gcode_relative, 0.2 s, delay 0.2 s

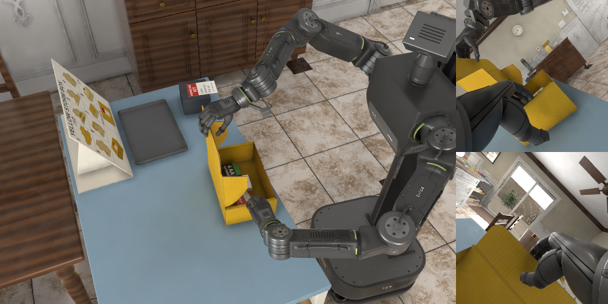R 697 9 1127, 41 9 -91, 89 19 42, 28, tips 12 19 105, 17 60 105, 3 60 106, -11 60 102, -23 62 92. L 588 162 897, 3 -48 -88, -5 88 -48, 63, tips 13 -3 104, 18 -77 105, 3 -79 104, -10 -76 102, -23 -75 92. Base. Camera 867 895 2046, -16 -65 -74, -97 25 -1

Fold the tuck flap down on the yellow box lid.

T1 G91 G1 X0.3 Y-0.1 Z-0.2 A0.0 B0.0 C0.0 S28.3
T2 G91 G1 X0.0 Y0.0 Z0.0 A0.0 B0.0 C0.0 S48.0
T2 M100 (index) 0.0 1.8 -0.6
T2 M100 (middle) 0.2 4.2 0.1
